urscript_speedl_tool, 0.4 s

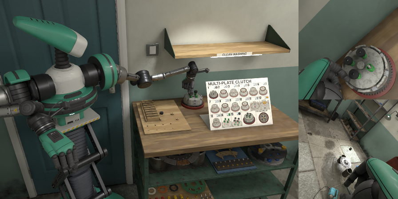R -253 523 567, 10 99 -9, 80 -13 -59, 5, tips 15 32 125, 16 61 126, 7 43 74, -10 40 66, -21 39 59. L 287 685 1484, 1 98 -20, 10 -20 -97, 26, tips 14 -18 124, 15 -75 126, 7 -44 74, -10 -40 66, -22 -39 60. Base. Camera 801, 0 44 90, 100 0 0

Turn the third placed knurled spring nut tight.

speedl(in_tool([0.000, 0.000, 0.000, 0.00, 0.00, 0.00]), a=5) # right
rq_move(242) # right
set_thumb([0.000, 0.000, 0.000]) # right
set_index([0.000, 0.000, 0.000]) # right
set_middle([0.000, 0.000, 0.000]) # right
set_ring([0.000, 0.000, 0.000]) # right
set_little([0.000, 0.000, 0.000]) # right
speedl(in_tool([0.024, -0.029, 0.000, 0.00, 0.00, 0.00]), a=5) # left
rq_move(184) # left
set_thumb([0.000, 0.000, 0.000]) # left
set_index([0.001, -0.003, -0.001]) # left
set_middle([0.000, 0.000, 0.000]) # left
set_ring([0.000, 0.000, 0.000]) # left
set_little([0.000, 0.000, 0.000]) # left
set_base([0.000, 0.000, 0.000])
